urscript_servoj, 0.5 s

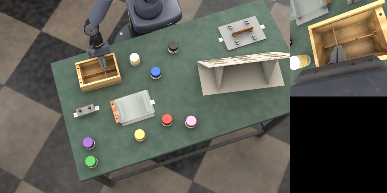R joints 62 30 105 49 38 82, 354 -333 58, 54 -2 -84, -4 -100 0, 3. Torso joints 480. Base. Camera 1132 -274 1652, -33 6 -94, 30 95 -5
servoj([1.0857, 0.5234, 1.8369, 0.8631, 0.6641, 1.4270])
rq_move(249)
set_torso([0.480])
set_base([0.000, 0.000, 0.0000])

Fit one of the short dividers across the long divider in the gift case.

servoj([1.0856, 0.5577, 1.8457, 0.9073, 0.6359, 1.3714])
rq_move(255)
set_base([0.000, 0.000, -0.0001])
